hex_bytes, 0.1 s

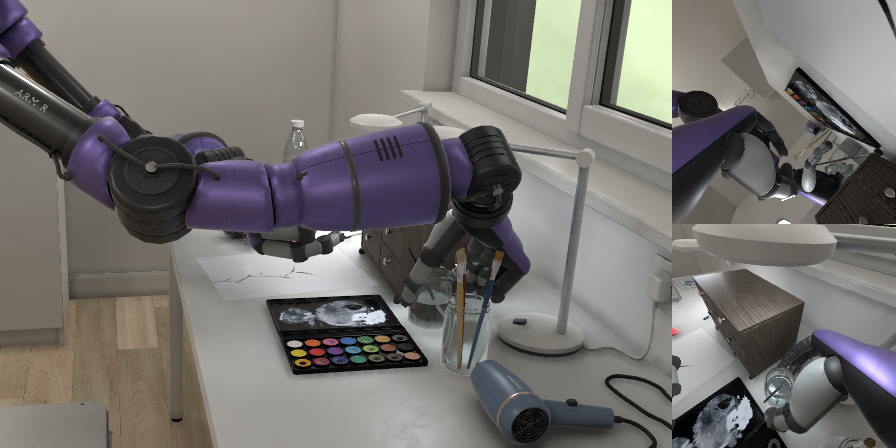R 198 564 1402, -42 88 23, 72 17 67, 90, tips 26 24 218, 41 140 220, 11 140 219, -17 72 111, -38 70 101. L 39 461 1419, 94 -8 -32, 30 -21 93, 3, tips 29 -61 196, 34 -104 198, 9 -76 130, -17 -70 116, -37 -68 104. Camera 623, 2 31 95, 100 -5 0

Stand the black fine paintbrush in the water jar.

7FE8007E78008008007778008008008008008008008008008008008008087F380D800800800800800800FBA800800800800800800800800800800800800800800800
